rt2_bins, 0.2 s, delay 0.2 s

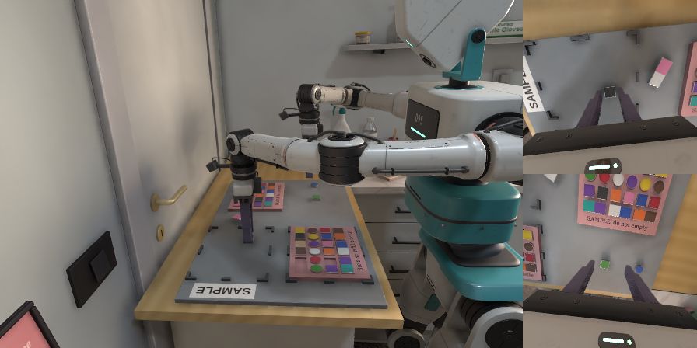R 399 -270 118, 0 0 -100, 0 -100 0, 72. L 578 21 40, 0 0 -100, 5 -100 0, 38. Base. Camera 446 829 509, 10 -93 -34, -99 -9 -5

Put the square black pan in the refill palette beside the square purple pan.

0 128 128 128 128 128 128 111 128 128 127 128 128 128 210 128 128 128
